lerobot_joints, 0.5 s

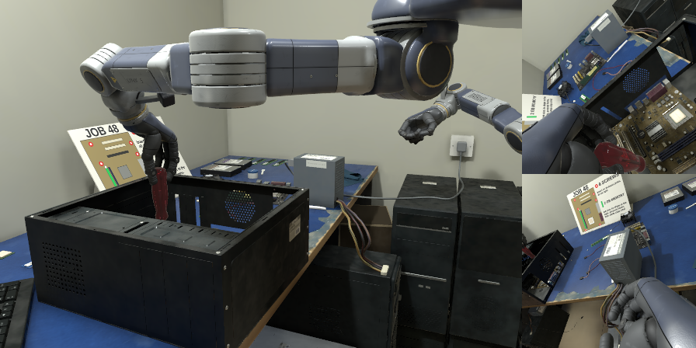R joints 43 59 -37 51 92 -109 -5, 501 -244 218, -61 62 -49, 78 59 -22, 7, tips 17 31 106, 18 63 108, 6 44 74, -10 40 66, -21 39 59. L joints 89 90 -89 64 123 -80 -81, 409 540 212, 3 7 -100, -63 78 4, 23, tips 15 -30 124, 22 -67 125, 3 -68 125, -13 -62 121, -28 -65 109. Torso joints 661. Base. Camera -416 692 411, 88 -41 -24, -42 -91 -2
{"right_j1.pos": 42.7, "right_j2.pos": 58.8, "right_j3.pos": -36.5, "right_j4.pos": 51.4, "right_j5.pos": 91.9, "right_j6.pos": -109.3, "right_j7.pos": -5.3, "right_grip.pos": 8, "right_thumb_x.pos": 17.2, "right_thumb_y.pos": 31.0, "right_thumb_z.pos": 106.4, "right_index_x.pos": 17.9, "right_index_y.pos": 63.4, "right_index_z.pos": 108.0, "right_middle_x.pos": 6.2, "right_middle_y.pos": 43.5, "right_middle_z.pos": 74.2, "right_ring_x.pos": -9.6, "right_ring_y.pos": 39.8, "right_ring_z.pos": 65.8, "right_little_x.pos": -21.4, "right_little_y.pos": 39.0, "right_little_z.pos": 59.4, "left_j1.pos": 89.5, "left_j2.pos": 89.7, "left_j3.pos": -88.7, "left_j4.pos": 63.7, "left_j5.pos": 122.7, "left_j6.pos": -80.3, "left_j7.pos": -80.7, "left_grip.pos": 23, "left_thumb_x.pos": 15.0, "left_thumb_y.pos": -29.7, "left_thumb_z.pos": 123.6, "left_index_x.pos": 21.7, "left_index_y.pos": -66.6, "left_index_z.pos": 124.6, "left_middle_x.pos": 3.5, "left_middle_y.pos": -67.9, "left_middle_z.pos": 124.8, "left_ring_x.pos": -12.9, "left_ring_y.pos": -62.2, "left_ring_z.pos": 121.4, "left_little_x.pos": -27.9, "left_little_y.pos": -65.0, "left_little_z.pos": 108.9, "t1.pos": 660.7, "forward.pos": 0.0, "left.pos": 0.0, "turn_left.pos": 0.0}

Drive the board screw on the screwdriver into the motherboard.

{"right_j1.pos": 42.6, "right_j2.pos": 58.7, "right_j3.pos": -36.6, "right_j4.pos": 51.0, "right_j5.pos": 91.8, "right_j6.pos": -109.2, "right_j7.pos": -5.7, "right_grip.pos": 8, "right_thumb_x.pos": 17.2, "right_thumb_y.pos": 31.0, "right_thumb_z.pos": 106.4, "right_index_x.pos": 17.2, "right_index_y.pos": 64.0, "right_index_z.pos": 107.9, "right_middle_x.pos": 6.1, "right_middle_y.pos": 43.7, "right_middle_z.pos": 74.4, "right_ring_x.pos": -9.7, "right_ring_y.pos": 39.9, "right_ring_z.pos": 65.9, "right_little_x.pos": -21.2, "right_little_y.pos": 39.0, "right_little_z.pos": 59.4, "left_j1.pos": 99.9, "left_j2.pos": 101.2, "left_j3.pos": -101.4, "left_j4.pos": 90.1, "left_j5.pos": 106.3, "left_j6.pos": -43.5, "left_j7.pos": -14.2, "left_grip.pos": 8, "left_thumb_x.pos": 19.7, "left_thumb_y.pos": -67.2, "left_thumb_z.pos": 104.9, "left_index_x.pos": 20.5, "left_index_y.pos": -45.4, "left_index_z.pos": 117.3, "left_middle_x.pos": 4.6, "left_middle_y.pos": -51.5, "left_middle_z.pos": 117.7, "left_ring_x.pos": -12.9, "left_ring_y.pos": -62.6, "left_ring_z.pos": 121.4, "left_little_x.pos": -27.8, "left_little_y.pos": -65.6, "left_little_z.pos": 108.9, "t1.pos": 663.1, "forward.pos": 0.2, "left.pos": 0.0, "turn_left.pos": 0.0}
